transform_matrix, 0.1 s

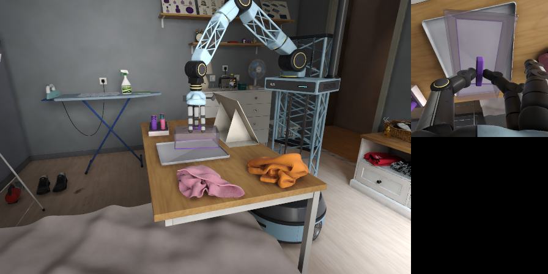R 763 -102 915, 1 0 -100, 59 81 0, 10, tips 0 -18 175, 30 103 173, 0 15 177, -30 107 171. Base. Camera 1486 837 1223, -61 -73 -30, -77 64 0
matrix: -0.807 0.590 0.007 0.763 0.590 0.807 -0.005 -0.102 -0.008 0.000 -1.000 0.915; gripper: 0.010; thumb: 0.000 -0.018 0.175; index: 0.030 0.103 0.173; middle: 0.000 0.015 0.177; ring: -0.030 0.107 0.171
base: 0.000 0.000 0.000

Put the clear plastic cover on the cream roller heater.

matrix: -0.692 0.722 -0.001 0.759 0.722 0.692 0.000 -0.148 0.001 0.000 -1.000 0.936; gripper: 0.000; thumb: 0.000 -0.006 0.171; index: 0.030 0.100 0.174; middle: 0.000 -0.003 0.169; ring: -0.030 0.109 0.170
